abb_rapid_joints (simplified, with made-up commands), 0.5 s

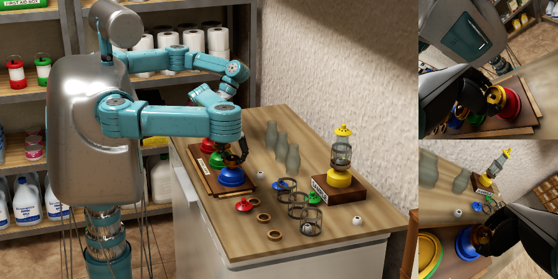R joints 99 31 -97 125 63 -113 138, 431 -158 122, 0 0 -100, 69 -73 0, 47, tips 13 13 124, 21 76 125, 3 75 124. L joints 93 22 -87 80 122 -98 -100, 425 85 124, -1 0 -100, 94 33 -1, 47, tips 15 -14 125, 21 -76 126, 3 -75 126. Torso joints 296. Base. Camera -38 -1675 957, 22 87 -44, 97 -26 -2
T_ROB_R: MoveAbsJ [98.9,30.6,-96.9,125.2,63.2,-113.0,137.5], v10, fine, tool0;
T_ROB_R: g_MoveTo 47.2;
T_ROB_R: Set_thumb [12.6,13.3,124.3];
T_ROB_R: Set_index [21.3,76.2,125.4];
T_ROB_R: Set_middle [3.4,74.9,124.3];
T_ROB_L: MoveAbsJ [92.7,21.9,-87.2,80.0,121.9,-97.8,-100.1], v10, fine, tool0;
T_ROB_L: g_MoveTo 46.9;
T_ROB_L: Set_thumb [14.8,-13.6,124.6];
T_ROB_L: Set_index [21.4,-75.6,125.6];
T_ROB_L: Set_middle [3.2,-75.3,125.7];
Set_torso [295.7];
Set_base [0.0,0.0,0.0];

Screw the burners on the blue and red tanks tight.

T_ROB_R: MoveAbsJ [104.5,50.0,-103.5,136.8,49.8,-77.7,88.2], v200, fine, tool0;
T_ROB_R: g_MoveTo 61.7;
T_ROB_R: Set_thumb [14.7,7.9,124.3];
T_ROB_R: Set_index [21.3,83.9,125.3];
T_ROB_R: Set_middle [4.4,83.8,125.4];
T_ROB_L: MoveAbsJ [92.8,40.2,-88.2,103.3,113.0,-63.4,-49.4], v200, fine, tool0;
T_ROB_L: g_MoveTo 61.6;
T_ROB_L: Set_thumb [14.7,-8.5,124.7];
T_ROB_L: Set_index [21.4,-84.8,125.6];
T_ROB_L: Set_middle [4.2,-84.4,125.7];
Set_base [-0.3,0.2,0.0];
